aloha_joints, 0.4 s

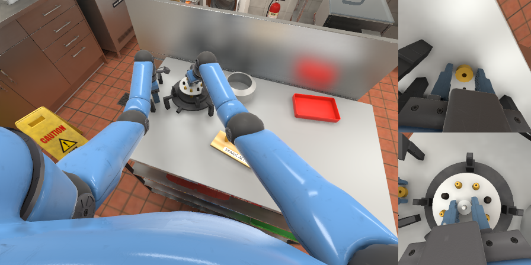R joints -29 58 35 7 -63 -13, 732 178 993, 39 34 -85, 65 -76 0, 27. L joints 14 46 52 0 -98 109, 666 365 915, -1 0 -100, 83 55 0, 44. Torso joints 696. Base. Camera 97 14 1606, 50 11 -86, 21 -98 0
[0.249, 0.800, 0.903, -0.001, -1.708, 1.906, 0.47, -0.512, 1.019, 0.614, 0.118, -1.097, -0.222, 0.28, 0.696, 0.000, 0.000, 0.000]

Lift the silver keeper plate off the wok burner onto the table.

[0.242, 0.796, 0.939, -0.019, -1.740, 1.893, 0.47, -0.512, 1.013, 0.657, 0.115, -1.132, -0.217, 0.17, 0.696, 0.000, 0.000, 0.000]
